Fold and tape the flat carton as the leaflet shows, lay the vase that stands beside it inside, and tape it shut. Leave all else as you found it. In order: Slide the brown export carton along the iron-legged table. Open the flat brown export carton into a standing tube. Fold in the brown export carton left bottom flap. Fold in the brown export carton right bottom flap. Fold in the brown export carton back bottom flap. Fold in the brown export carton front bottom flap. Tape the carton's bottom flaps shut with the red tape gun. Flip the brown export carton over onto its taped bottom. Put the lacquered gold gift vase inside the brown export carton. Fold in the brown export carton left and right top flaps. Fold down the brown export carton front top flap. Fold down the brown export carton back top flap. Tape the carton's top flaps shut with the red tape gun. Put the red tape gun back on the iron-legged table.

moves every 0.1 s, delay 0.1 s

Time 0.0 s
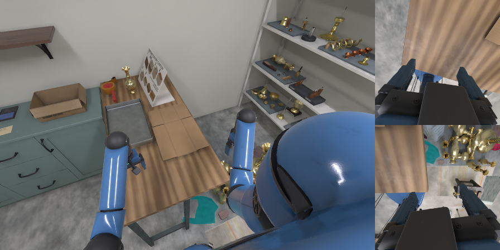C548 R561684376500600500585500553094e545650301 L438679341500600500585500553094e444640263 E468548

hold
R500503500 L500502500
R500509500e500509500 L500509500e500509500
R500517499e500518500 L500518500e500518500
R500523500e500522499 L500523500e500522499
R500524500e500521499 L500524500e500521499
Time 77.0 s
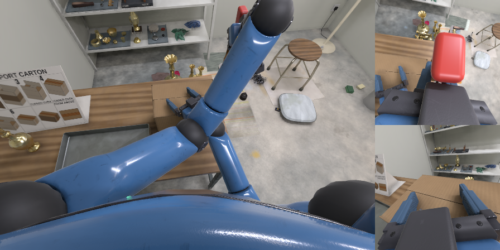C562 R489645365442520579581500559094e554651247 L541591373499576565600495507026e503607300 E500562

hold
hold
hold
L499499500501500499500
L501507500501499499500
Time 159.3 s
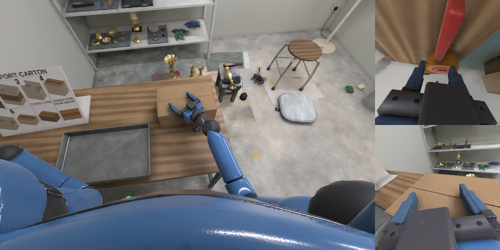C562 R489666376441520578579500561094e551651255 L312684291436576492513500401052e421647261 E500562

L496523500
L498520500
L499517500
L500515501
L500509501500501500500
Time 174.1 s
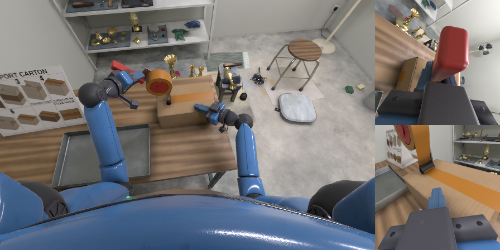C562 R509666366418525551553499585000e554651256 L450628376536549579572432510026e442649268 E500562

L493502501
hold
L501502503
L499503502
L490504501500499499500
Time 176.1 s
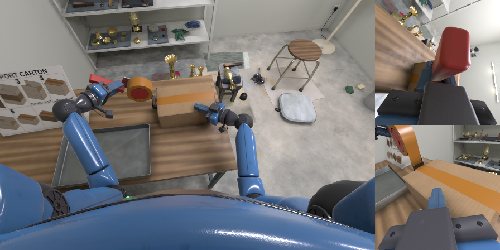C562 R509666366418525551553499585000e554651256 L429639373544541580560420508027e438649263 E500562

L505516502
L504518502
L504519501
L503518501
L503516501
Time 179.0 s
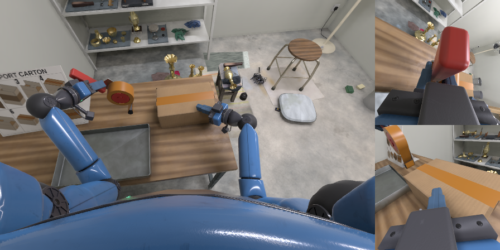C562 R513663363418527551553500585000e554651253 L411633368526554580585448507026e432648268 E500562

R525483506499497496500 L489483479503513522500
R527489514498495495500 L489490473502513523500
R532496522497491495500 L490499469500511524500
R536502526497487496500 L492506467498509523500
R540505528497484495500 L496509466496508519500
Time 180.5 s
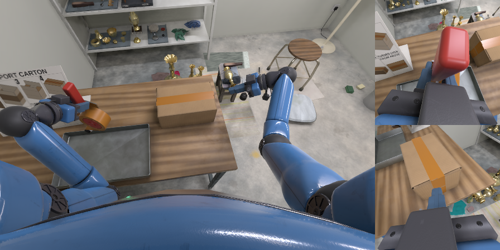C562 R550659382417554512514500599000e572632300 L403630344509570571596514474026e433649262 E500562

R516481497500500500540 L465506486495504520500
R515482497500500500540 L459508482493505522500
R509488498501500500540 L453512479491506523500
R503495499500500500540 L449515478488507523500
R500500499500500500540 L447519477486508522500
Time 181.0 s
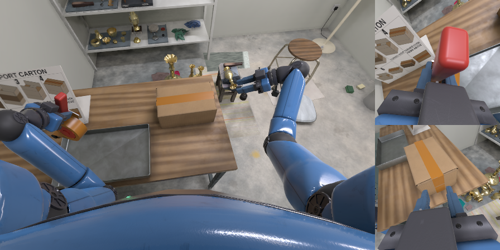C562 R557651381417554513515499599046e576631301 L383635336487577563582544463026e431649262 E500562

R500500500500500500533 L446523475484509521500
L448527472482510519500
L451529470480510518500
L455530467478510518500
L458531465476510518500
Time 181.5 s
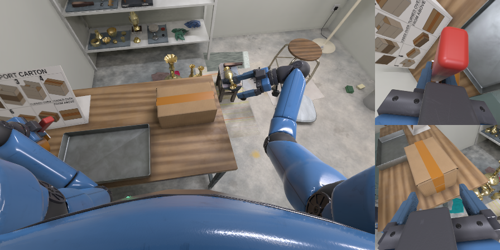C562 R557651381417554512515500599094e576631300 L354649322466584542552554434026e427648261 E500562

L459531464475509518500
L459530464475508517500
L459529466475507515500
L460529468477507513500
L462528472480506510500
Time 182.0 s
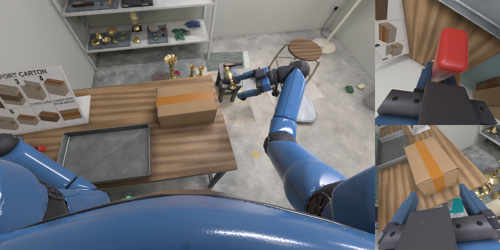C562 R557651381417554512515500599094e576631301 L331667303444582511525529408026e427648259 E500562

L467526477483504508500
L473523482487504506500
L479522486490503504500
L486521490493502503500
R501500500 L492521494496501503500
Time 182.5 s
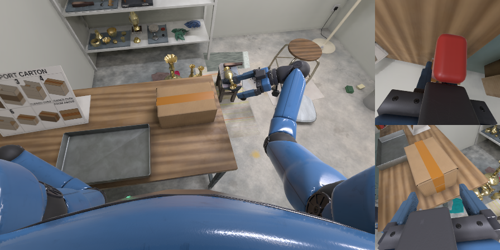C562 R557651381417554512515500599094e576631301 L314682292435576494514504401026e423647259 E500562

L497520497
L499518499499500501500
L501516499
L502514500500500499524
L501509500
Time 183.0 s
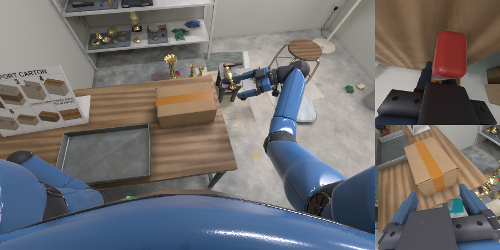C562 R557651381417554512515500599094e576630301 L311693290433574492513500401026e422647260 E500562

hold
hold
hold
hold
hold
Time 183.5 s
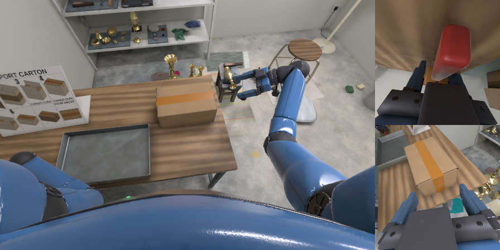C562 R557651381417554512515500599094e576630301 L311696290433574492513500401050e422647260 E500562

hold
hold
hold
L499499498
hold
hold
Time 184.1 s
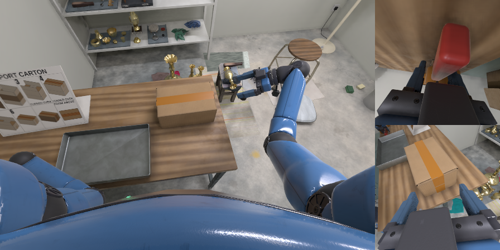C562 R557651381417554512515500599094e576630301 L311695290434574492513500401050e422647260 E500562

hold
L502486500
L504472501
L505467501
L506467500500500500530
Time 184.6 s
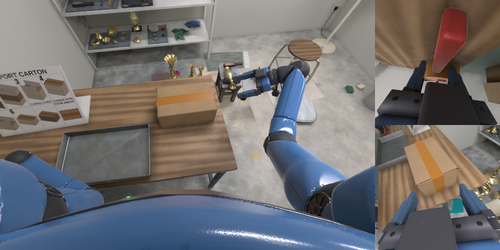C562 R557651381417554512515500599094e576631301 L312689290433574492513500401050e423647259 E500562

L507465501
L508464501
L511461502
L512462502
L508476501
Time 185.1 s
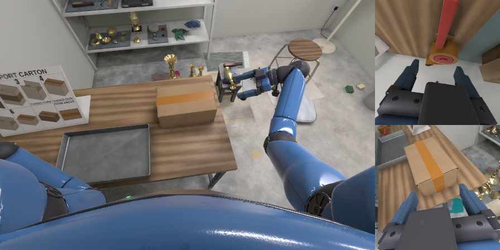C562 R557651381417554512515500599094e576630301 L317669291433574492513500401080e424648259 E500562

L502492500
hold
hold
hold
hold
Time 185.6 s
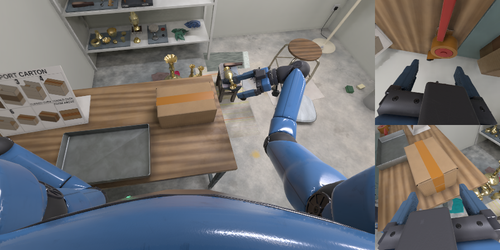C562 R557651381417554512515500599094e576630301 L319663291433574492513500401080e424647260 E500562

hold
hold
hold
hold
hold
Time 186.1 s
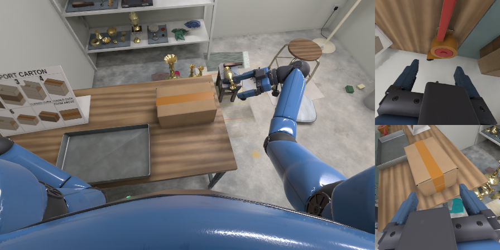C562 R557651381417554512515500599094e576630301 L319663291433574492513500401080e423647260 E500562

hold
hold
hold
hold
hold
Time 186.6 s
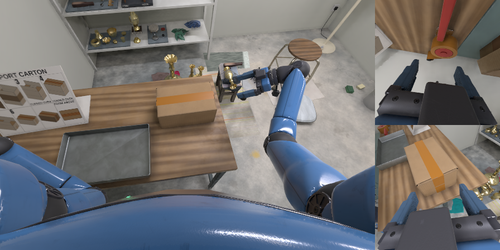C562 R557651381417554512515500599094e576630301 L319664291433574492513500401080e424647260 E500562

done
